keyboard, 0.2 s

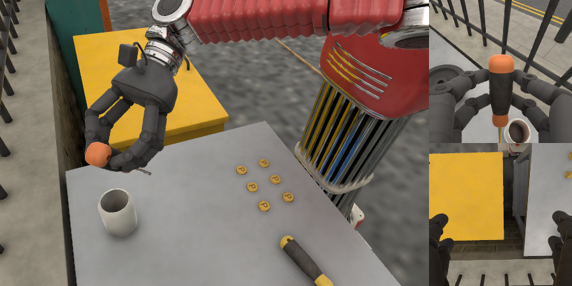R -60 262 733, 0 100 0, 40 0 -92, 126, tips 18 -74 147, 18 74 147, -18 74 147, -18 -74 147. L -127 316 280, -37 54 -76, -91 -2 42, 24, tips 19 20 147, 18 -20 146, -18 -19 146, -18 20 146. Camera 600, 5 71 71, 100 -6 0

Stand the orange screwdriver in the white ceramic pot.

L> a14 r7 w4 k7 e3 j3 x15
